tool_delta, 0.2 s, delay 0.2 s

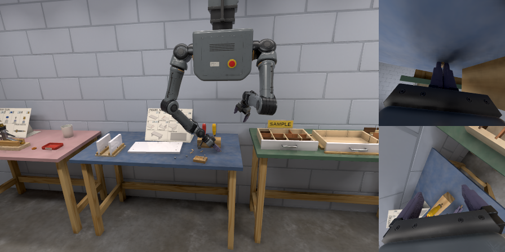R 378 485 1635, -12 84 53, 55 50 -66, 94. L 203 729 1561, 71 71 3, -5 1 100, 6. Base. Camera 748, -1 32 95, 100 4 0

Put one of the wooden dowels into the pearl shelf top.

L487501483499502501494 B500500500
